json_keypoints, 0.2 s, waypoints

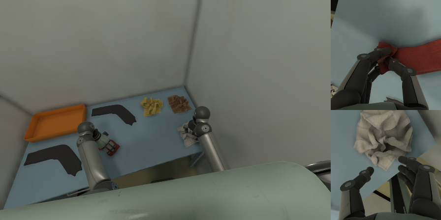R 424 -234 905, 1 1 -100, -57 -82 -1, 57, tips 0 -38 145, 23 37 147, 0 37 147, -23 37 147. L 430 306 829, -19 -23 -96, 62 73 -30, 1, tips 0 6 145, 23 1 144, 0 -14 149, -23 1 145. Base. Head -9 54. Camera 126 -11 1625, 57 -9 -81, -15 -99 0
{"right": {"points": [421.9, -235.2, 1024.8, 445.6, -202.7, 905.4, 401.7, -266.0, 904.3], "thumb": [0.0, -38.0, 144.9], "index": [23.0, 36.5, 146.6], "middle": [0.0, 36.7, 146.7], "ring": [-23.0, 36.6, 146.7]}, "left": {"points": [453.2, 333.0, 943.5, 436.9, 313.8, 825.6, 423.7, 298.1, 832.0], "thumb": [0.0, 5.6, 144.6], "index": [23.0, 1.2, 144.2], "middle": [0.0, -13.6, 149.1], "ring": [-23.0, 0.7, 144.6]}, "base": [0.0, 0.0, 0.000], "head": [-0.152, 0.948]}

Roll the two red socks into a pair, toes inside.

{"right": {"points": [421.6, -235.5, 1024.9, 445.4, -202.8, 905.5, 401.3, -266.3, 904.3], "index": [23.0, 36.8, 146.6], "middle": [0.0, 36.3, 146.7], "ring": [-23.0, 36.2, 146.8]}, "left": {"points": [447.2, 325.5, 943.7, 435.5, 312.3, 824.6, 423.0, 297.4, 829.2], "thumb": [0.0, 9.6, 144.6], "index": [23.0, -7.8, 146.2], "middle": [0.0, -8.6, 146.1], "ring": [-23.0, -8.3, 146.6]}, "base": [0.0, -0.1, 0.000]}
